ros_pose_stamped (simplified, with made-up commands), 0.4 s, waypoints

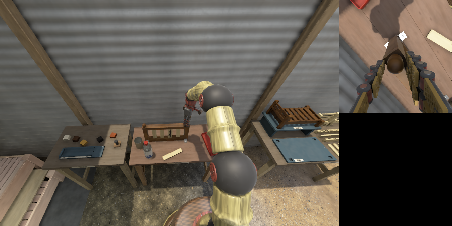R 718 -70 237, 0 0 -100, -77 63 0, 37. Camera 60 179 1082, 67 -11 -73, -15 -99 0
pose: {position: {x: 0.7176, y: -0.0698, z: 0.2369}, orientation: {x: -0.429, y: 0.903, z: 0.000, w: 0.002}}
gripper: {position: 0.0374}

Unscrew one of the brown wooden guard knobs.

pose: {position: {x: 0.7175, y: -0.0697, z: 0.2365}, orientation: {x: 0.013, y: 1.000, z: 0.001, w: 0.004}}
